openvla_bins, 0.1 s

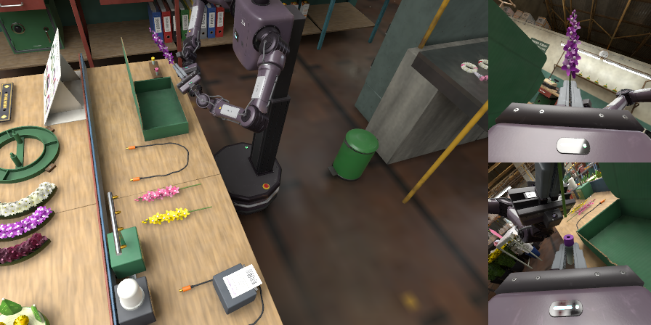R -274 -381 1642, 9 89 -45, -93 23 28, 13. L -319 -448 1535, -64 -77 -2, 77 -63 10, 2. Base. Camera 1187, 9 -64 -76

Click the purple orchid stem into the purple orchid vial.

128 128 128 128 128 128 0 130 132 134 128 128 128 0 128 128 128
